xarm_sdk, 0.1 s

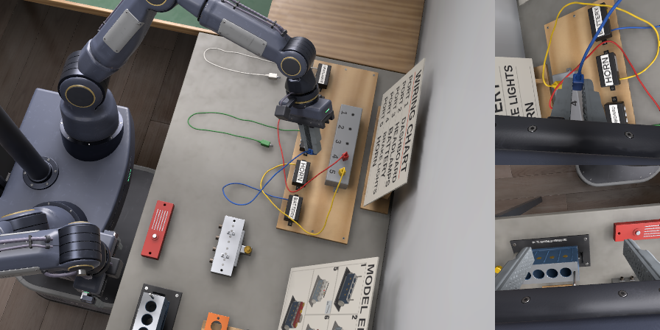R 271 -239 172, 0 0 -100, 0 100 0, 110. L 622 150 137, 33 -47 -82, -84 24 -48, 12. Base. Camera 604 -426 1420, -8 36 -93, 97 23 0
right.set_servo_cartesian([271.4, -238.7, 172.2, 180.0, -0.1, 180.0])
right.set_gripper_position(850)
left.set_servo_cartesian([622.4, 149.5, 136.7, -149.8, -18.6, -116.5])
left.set_gripper_position(92)
base.move(0.0, 0.0, 0.0)

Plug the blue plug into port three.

right.set_servo_cartesian([271.6, -238.7, 172.1, 180.0, -0.1, 180.0])
left.set_servo_cartesian([651.1, 183.4, 137.9, -152.6, -33.2, -101.7])
left.set_gripper_position(0)
